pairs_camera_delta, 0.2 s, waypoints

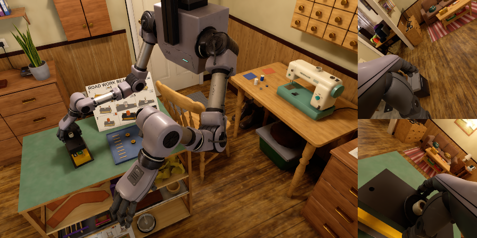R -601 99 1346, 4 76 65, -83 39 -40, 78, tips 15 1 125, 25 94 125, 5 94 125, -12 43 56, -28 40 51. L -116 219 646, 5 76 65, 76 -45 47, 96, tips 15 12 123, 26 -105 124, 5 -106 125, -16 -106 122, -40 -102 103. Base. Camera 1050, -5 -76 -65

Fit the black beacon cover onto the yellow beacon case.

R: position x=+0 y=+6 z=+5 rotation rx=+0.0 ry=+0.1 rz=-0.4 grip=-14 thumb thumb_x=+1 thumb_y=+30 thumb_z=-1 index index_x=-1 index_y=-16 index_z=+1 middle middle_x=+0 middle_y=-16 middle_z=-2 ring ring_x=+0 ring_y=+0 ring_z=+0 little little_x=+0 little_y=+0 little_z=+0 | L: position x=+0 y=+0 z=+0 | base forward=+0 left=+0 turn_left=+0.0
